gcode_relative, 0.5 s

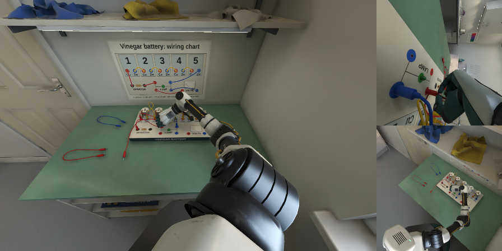R 537 -411 918, 73 13 -67, -17 99 0, 0, tips 18 37 107, 19 55 108, 6 44 75, -10 40 66, -21 39 59. Base. Head -52 45. Camera 50 -69 1483, 42 -55 -72, -79 -62 1

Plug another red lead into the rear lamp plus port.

G91 G1 X-0.6 Y-0.2 Z-5.9 A0.0 B0.0 C0.0 S0.3
M100 (thumb) 2.6 19.7 -14.1
M100 (index) 4.6 -19.3 -14.3
M100 (middle) 0.4 0.2 -3.6
M100 (ring) 0.0 -0.1 -3.0
M100 (little) -0.2 1.1 -2.0
